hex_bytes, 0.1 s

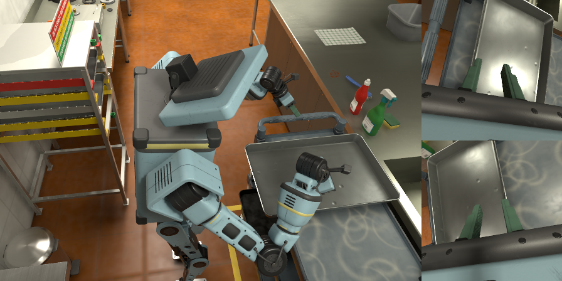R 444 910 653, 58 77 27, 15 22 -96, 34. L 388 908 1022, 63 77 -8, 15 -22 -96, 34. Base. Camera 2023, 2 73 68, 100 -3 0

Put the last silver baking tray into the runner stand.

80A83191B800800800B067B67BD8DF800800800AFD800800800
